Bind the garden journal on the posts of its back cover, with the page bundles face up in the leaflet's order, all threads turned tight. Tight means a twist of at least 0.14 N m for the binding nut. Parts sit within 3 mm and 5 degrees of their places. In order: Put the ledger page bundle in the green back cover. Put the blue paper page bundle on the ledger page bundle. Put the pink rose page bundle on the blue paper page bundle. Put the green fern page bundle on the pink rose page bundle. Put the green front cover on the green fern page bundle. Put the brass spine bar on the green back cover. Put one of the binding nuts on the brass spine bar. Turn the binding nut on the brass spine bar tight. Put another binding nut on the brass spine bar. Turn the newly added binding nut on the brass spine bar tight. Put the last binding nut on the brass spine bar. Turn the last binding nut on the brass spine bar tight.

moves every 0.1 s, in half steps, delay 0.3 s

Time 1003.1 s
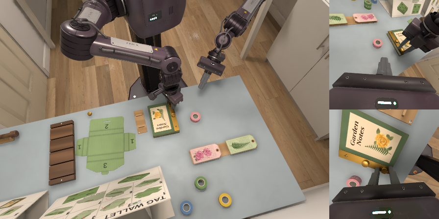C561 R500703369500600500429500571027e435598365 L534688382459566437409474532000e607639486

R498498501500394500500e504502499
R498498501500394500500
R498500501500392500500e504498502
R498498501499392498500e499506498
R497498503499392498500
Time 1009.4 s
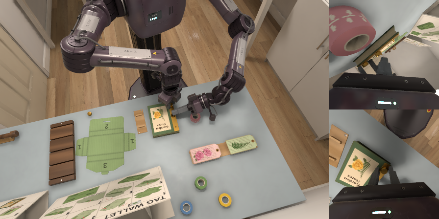C561 R500704369500600500555500584027e431608363 L502697355408534481491434426000e580657443

R498498501500398500500 L500510503
R500496500499398498500e511478506 L500512503
R500498500500398500500 L498512501
R500498500500398500500 L498512501
R500498500500398500500e511480506
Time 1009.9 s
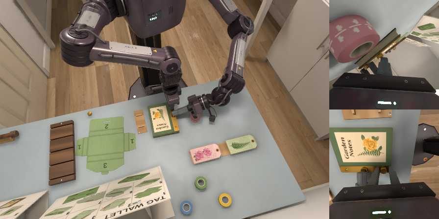C561 R500703369500600500453500588027e433601364 L502698355408533481491433426000e580657442

R498498501500398500500
R498500501500398500500e512478508
R498500501500398500500
R500498500499398498500e504498502
R500498500500398500500
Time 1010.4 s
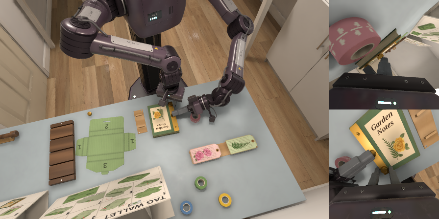C561 R500703370500600500400500509027e436595366 L502699355407533481491433426000e579657442

R497500500500398500500e500506497
R498498501500398500500
R498500501500398500500e499504498
R500500500500398500500
R498500501500398500500e503500500
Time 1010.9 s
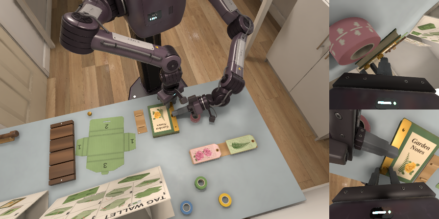C561 R500703369500600500430500429027e436595366 L502699355407533481491433426000e579657442

R498498501500398500500e497506497
R498498501500398500500
R500498500500398500500e502504499
R500500500500398500500
R499500498500398500500
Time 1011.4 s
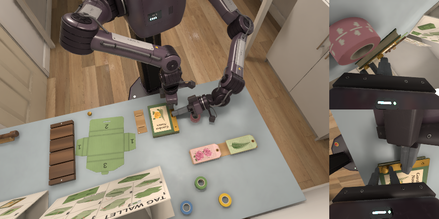C561 R500703370500600500531500405027e436594367 L502699355407533481491433426000e579657442

R498498501500398500500
R498500501500398500500
R500500500500406500473
R498498501500442500500
hold
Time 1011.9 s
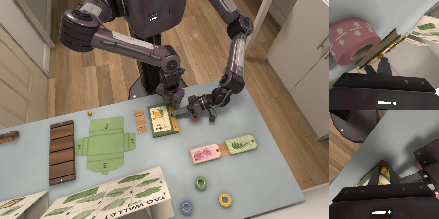C561 R500703370500600500596500474027e438591368 L502699355407533481491433426000e579657442

R498500501500498500500
R500500500
hold
hold
hold
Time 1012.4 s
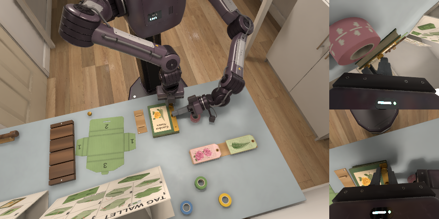C561 R500703370500600500600500509019e439590369 L502699355407533481491433426000e579657442

R500500500500546500500
R500500500500592500500
R500500500500606500500
R498500501500608500500e491522489
R497500500502608499500
R497500500502608499500
R496500501500608500500
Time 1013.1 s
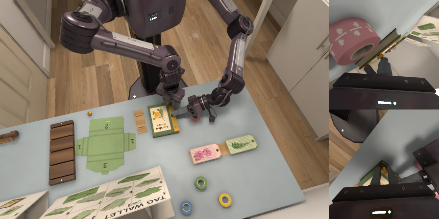C561 R500703369500600500578500437019e436595367 L502699355407533481491433426000e579657442

R497500503500608500500e498520494
R497500503501608502500
R495500504501606502500
R495500504500608500500
R498500504500608500500e499518496
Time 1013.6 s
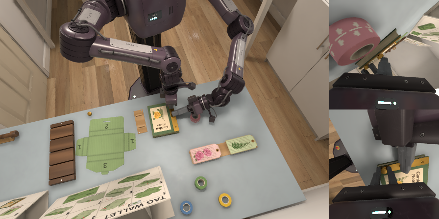C561 R500703369500600500485500401019e434601364 L502699355407533481491433426000e579657442

R501500504502608499500
R500500503502608499500
R501500502500608500500e499516496
R501500502500610500500e508496501
R500500503500610500500
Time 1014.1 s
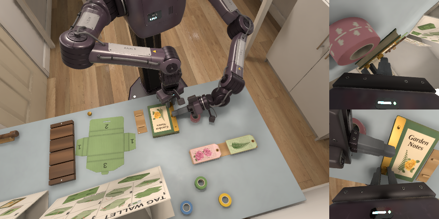C561 R500703369500600500407500462018e431607363 L502699355407533481491433426000e579657442

R498500501500602500500e502504499
R499500498500562500500
R498500501500520500500
hold
hold
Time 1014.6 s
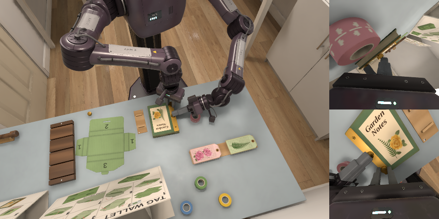C561 R500703369500600500411500546019e432607363 L502699355407533481491433426000e579657442

R498500501500502500512
hold
hold
hold
hold
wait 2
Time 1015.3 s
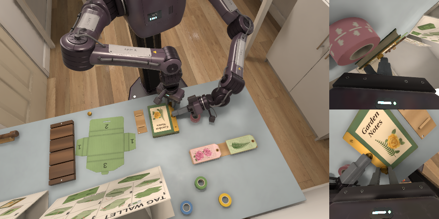C561 R500703369500600500413500550030e432607363 L502699355407533481491433426000e579657442

hold
R498478501e501482504 L501492504
R496458501500500497503e489466509 L504474505
R479456500501498489500e445476510 L517460507
R456466501500492479500 L530456513500498497500
R435480498499484472500 L544464526498496491500
R419492496498478470500 L552470542495492483500e553480552
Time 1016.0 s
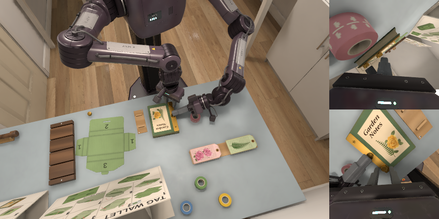C561 R499698369502600500413502550030e426602364 L503695355408534481491434426000e582656443

R411500498496474471500 L563470559495486470500
R408508501493470474500 L569470573494480463500
R402512500490468479500 L559486565494484468500
R394516497488466484500 L544502547496492480500
R387518492488466489500 L524506524499496490500
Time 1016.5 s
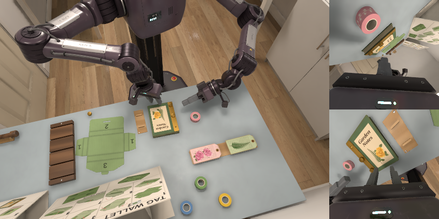C561 R479694368528596501409527532033e384614381 L517686366418549471485433427000e597650462

R380518491487466498500
R377514493487466506500
R377512493488468513500e477496565
R379508492490472522500e486470539
R380506491491474529500e492462521
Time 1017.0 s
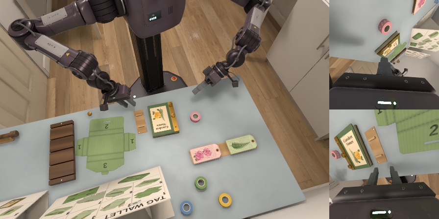C561 R451698367538592501408538502033e365628408 L525686374428559465482434427000e601648469

R384504489492478533500e495466510
R391504491495480534500e500462500 Le499500498
R413502494498484531500e502466490
R436500497498490525500e505476488
R468498496499496514500
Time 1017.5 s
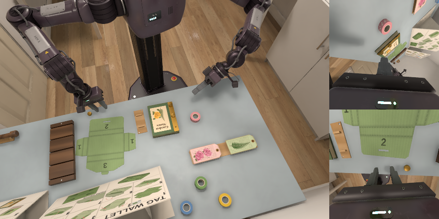C561 R417701364518598500405518474033e360623421 L525686374427559465481434427000e601648469

R492498499500498506500
hold
hold
hold
hold
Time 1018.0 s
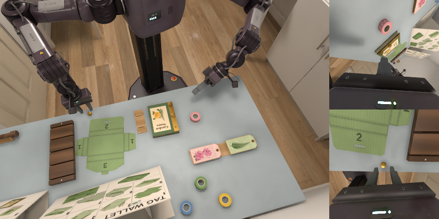C561 R402701363501600500406501466033e361617421 L525686374427559465481434427000e601648469

hold
R503498503 L504500505
hold
R503498503
hold
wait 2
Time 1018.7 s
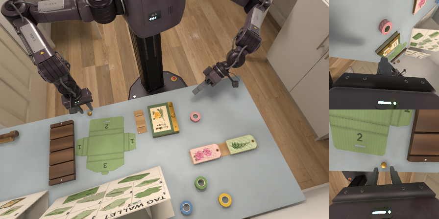C561 R403701363500600500406500466033e361617421 L526686374427559465481434427000e601648470

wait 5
R501514502
R503528500498502501500e504488486
R502530499e507482481
R501526502e508488479 L501498502
R501522502500500500500
R501516502500500500467
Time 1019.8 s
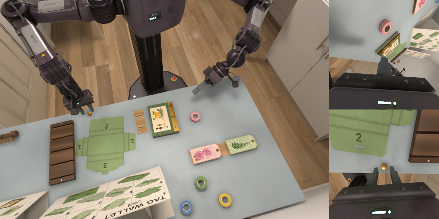C561 R403706362500600500406500466033e361615418 L526686374427559465481434427000e601648470

hold
R500500503
hold
hold
hold
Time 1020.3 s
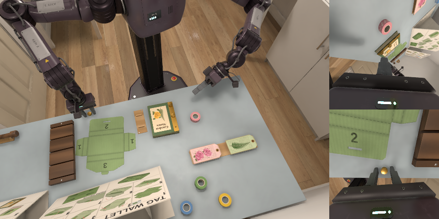C561 R403710362500600500406500466033e362614417 L526686374427559465481434427000e601648469

hold
hold
R506484500499498498500
R519468497496498493500
R552458492493494480500
R584456487487488467500
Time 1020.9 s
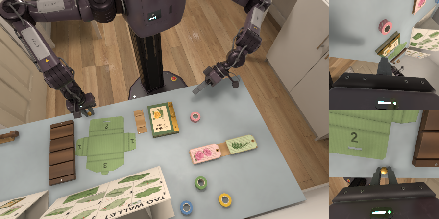C561 R403710362500600500406500466019e362614417 L526686374427559465481434427000e601648469

R605460483483478462500
R613466484478464463500
R617480485471442467500
R621492490462424475500e503514473
R621498490456416486500e515524447
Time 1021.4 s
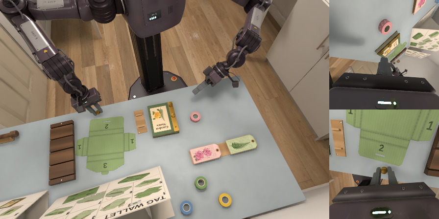C561 R420700359522597492412516456019e361614421 L526686374427559465481434427000e601648470

R621496487451410495500
R620490483450408507500
R615480477451408517500
R608472472456412525500
R600472468464416534500
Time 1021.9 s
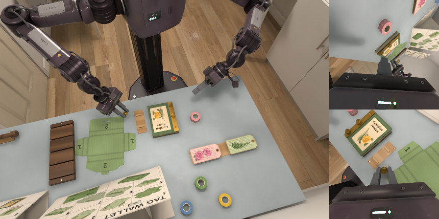C561 R453698355548587486467503406019e364618410 L526686374427559465481434427000e601648469

R595486472473424539500e635518372
R594502477483430541500e654484387
R589516480492438542500e669458408
R585524484499446541500e677442435
R573526489503458537500e670448463
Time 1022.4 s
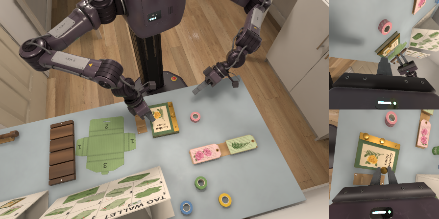C561 R485693346532594491557473423019e398625371 L526686374427559465481434427000e601648469

R556522491504470529500e644456488
R531522496503484516500e592478499
R510520499500496506500e541496501
R498512501
hold
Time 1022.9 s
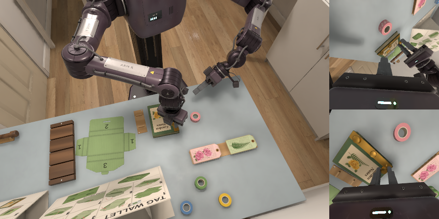C561 R504699342502600500588498453019e433613362 L526686374427559465482434427000e601648470

hold
R500500503
hold
hold
hold
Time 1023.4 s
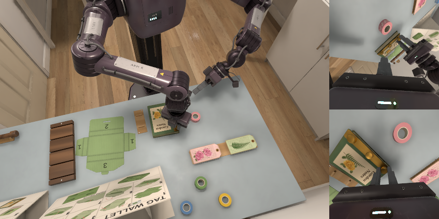C561 R506702341500600499589500454019e438613362 L526686374427559465481434427000e601648470

hold
R497498503
hold
R497498503
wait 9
Re510490502
R498500501
R498502501500500500500e510490502
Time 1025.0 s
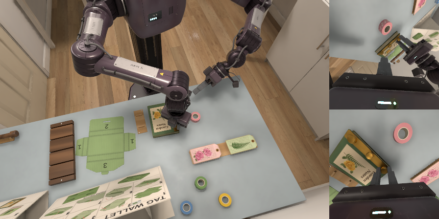C561 R505702341500600499589500454019e437613362 L526686374427559465481434427000e601648470

R498504501e511494501
R498504501e511496501
R498504501e508500501
Re506502500
hold
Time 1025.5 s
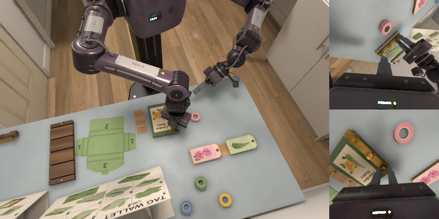C561 R505703341499600500589500454019e439610362 L526686374427559465481434427000e601648470

hold
R498502501
R498504501500508500500e510492502
R497506503500546500500e507492502
R497506503500586500500
R497506503500604500500e503516497
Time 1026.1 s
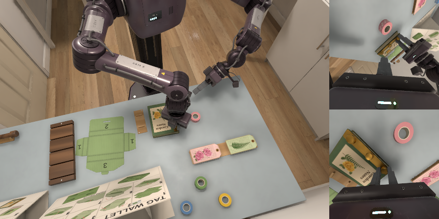C561 R505703341500600500588500452019e439609363 L526686374427559465481434427000e601648470

R498506501500608500500e504510499
R498506501499608498500e506502500
R498506501499608498500
R498506501500608500500e504506499
R498506501500608500500e506500500
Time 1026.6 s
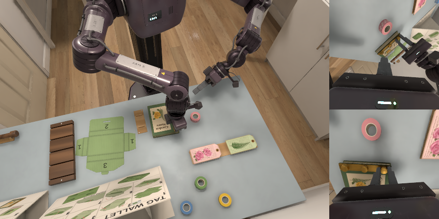C561 R505703341500600500514500401019e439609363 L526686375427559465481434427000e601648470

R498506501500608500500e506502500
R498506501500608500500e507508499
R498506501500608500500e507506499
R498506501500608500500e506502500
R497506500498608501500e506502500
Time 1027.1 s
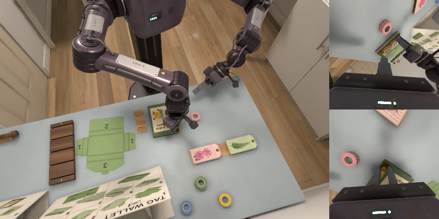C561 R505703342500600500422500437019e439610363 L526686374427559465481434427000e601648470

R497506500498608501500e507508499
R497506500500608500500e507506499
R497506500500608500500e506502500
R497506500498608501500e506502500
R497506500498608501500e504508499
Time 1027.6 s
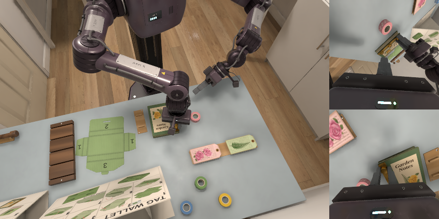C561 R506704342500600500406500535019e439610363 L526686374427559465481434427000e601648470

R497506500500608500500e504510499
R497506500500608500500e504508499
R497506500500608500500e504508499
R497504500500608500500e506502500
R496504501500608500500e503502500
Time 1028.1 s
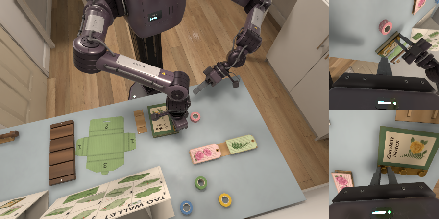C561 R506704341500600500481500598019e439610362 L526686374427559465481434427000e601648470

R496502501500608500500e503502500
R496502501498608501500
R496502501498608501500e506502500
R496500501500608500500
R497500503500600500510e499510498
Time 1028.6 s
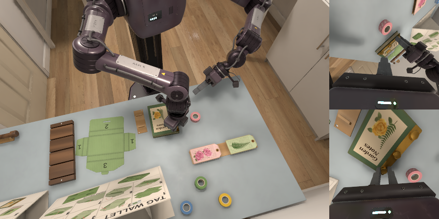C561 R506704341500600500575500566019e439611362 L526686374427559465481434427000e601648470

R497500503500562500508
hold
hold
R498498501499492498500
R498498501500454500500
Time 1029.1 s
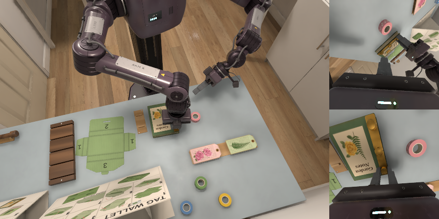C561 R505704341499600500600501503029e438612362 L526686374427559465481434427000e601648470

R498498501500412500500
R500496503500394500500e514480504
R500496503500392500500
R500498503500394500500e515478505
R498498501500394500500
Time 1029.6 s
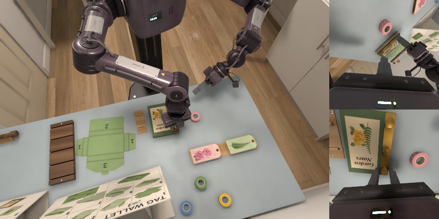C561 R505704341499600500583500556027e439609363 L526686374427559465481434427000e601648470

R498496501500392500500
R497498503500392500500e515476508
R498498501500392500500e512486505
R500498503500392500500
R498500501500394500500e507504499
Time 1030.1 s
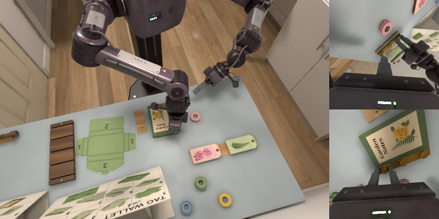C561 R505703341500600500504500600027e441604364 L526686374427559465481434427000e601648470

R498498501500394500500
R498498501500392500500e506502500
R498498501500392500500e504506499
R497500503500392500500e507506499
R498500501500392500500e504504499
